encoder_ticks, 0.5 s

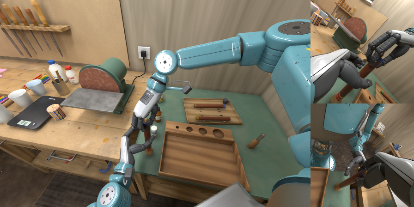R joints 111 42 -113 107 132 -55 -64, 394 -104 231, 0 0 -100, -36 93 0, 17, tips 16 30 124, 21 63 124, 4 63 125. L joints 19 18 -68 115 -51 -43 154, 395 -100 185, 35 -93 -9, -94 -35 0, 51, tips 15 -14 124, 21 -80 126, 4 -79 125. Torso joints 340. Base. Head -22 44. Camera 133 -31 600, 67 -27 -69, -38 -93 0
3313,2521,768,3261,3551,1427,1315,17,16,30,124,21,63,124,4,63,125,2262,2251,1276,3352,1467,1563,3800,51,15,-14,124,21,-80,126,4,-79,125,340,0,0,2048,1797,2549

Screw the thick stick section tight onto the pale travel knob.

3304,2537,774,3262,3556,1425,1297,2,17,47,119,20,53,122,4,56,123,2264,2250,1276,3358,1480,1557,3794,50,15,-14,124,21,-80,125,4,-79,125,340,0,0,2048,1796,2549
